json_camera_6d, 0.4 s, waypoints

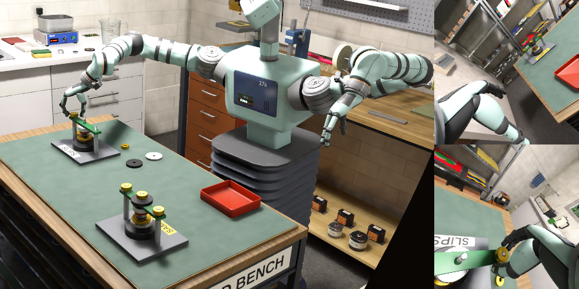R -482 -106 1774, -7 92 39, -100 -7 0, 35, tips 13 16 105, 20 63 105, 6 63 105. L 296 -20 1326, -7 92 40, 64 -26 72, 81, tips 13 10 103, 18 -89 104, 3 -90 105. Camera 767, 7 -92 -40
{"right": {"position": [-0.482, -0.106, 1.774], "rotation": [-0.026, 0.390, -0.921, -0.997, -0.072, -0.002], "gripper": 0.035, "thumb": [0.013, 0.016, 0.105], "index": [0.020, 0.063, 0.105], "middle": [0.006, 0.063, 0.105]}, "left": {"position": [0.296, -0.020, 1.326], "rotation": [-0.762, -0.306, 0.571, 0.644, -0.261, 0.719], "gripper": 0.081, "thumb": [0.013, 0.010, 0.103], "index": [0.018, -0.089, 0.104], "middle": [0.003, -0.090, 0.105]}}

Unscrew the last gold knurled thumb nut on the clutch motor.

{"right": {"position": [-0.482, -0.105, 1.772], "rotation": [-0.676, 0.251, -0.693, -0.733, -0.324, 0.597], "gripper": 0.023, "thumb": [0.013, 0.021, 0.105], "index": [0.020, 0.057, 0.105], "middle": [0.006, 0.058, 0.105]}, "left": {"position": [0.296, -0.020, 1.326], "rotation": [-0.762, -0.306, 0.570, 0.644, -0.261, 0.719], "gripper": 0.081, "thumb": [0.013, 0.010, 0.103], "index": [0.018, -0.089, 0.104], "middle": [0.003, -0.090, 0.105]}}
